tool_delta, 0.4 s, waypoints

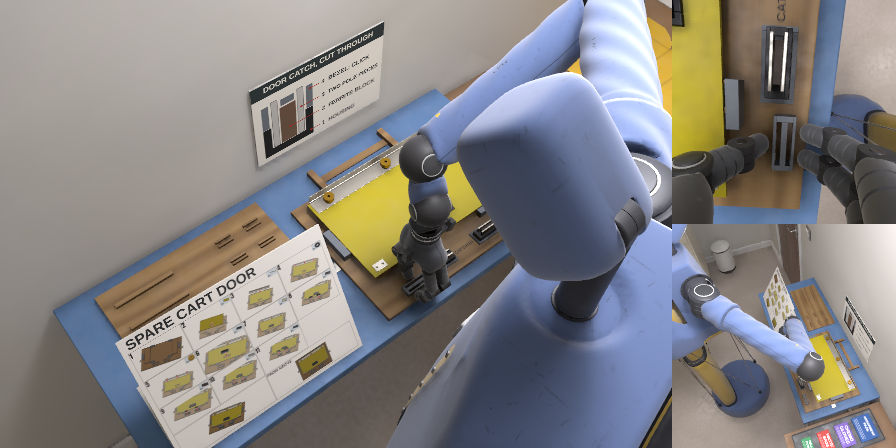R 181 1380 838, 0 100 0, 61 0 -79, 32, tips 0 -28 176, 15 26 178, -15 26 178. Base. Camera 1402, 0 81 58, 100 -1 0

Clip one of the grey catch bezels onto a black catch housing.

R500500503500500500495t500504500i500496500m500496500 B500500500
